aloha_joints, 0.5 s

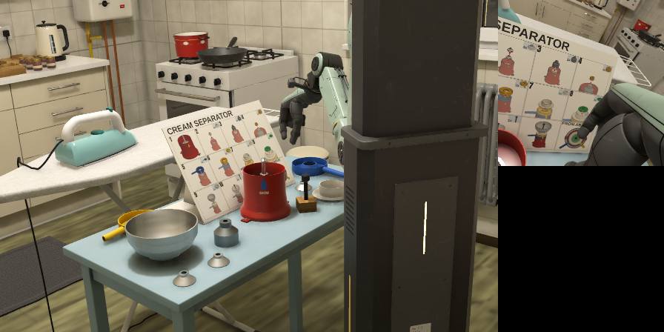R joints 4 4 119 18 -89 -5, 562 60 201, -4 20 -98, 98 17 -1, 22, tips 20 27 149, 20 85 150, 8 52 89, -13 48 80. Torso joints 694. Base. Camera -1189 544 723, 93 -19 -32, -22 -98 -5
[0.068, 0.078, 2.079, 0.306, -1.556, -0.081, 0.19, 0.020, 0.027, 0.149, 0.020, 0.085, 0.150, 0.008, 0.052, 0.089, -0.013, 0.048, 0.080, 0.694, 0.000, 0.000, 0.000]

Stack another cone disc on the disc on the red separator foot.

[0.127, 0.080, 1.815, 0.183, -1.247, 0.044, 0.19, 0.020, 0.027, 0.149, 0.020, 0.085, 0.150, 0.008, 0.052, 0.089, -0.013, 0.048, 0.080, 0.694, 0.000, 0.000, 0.000]
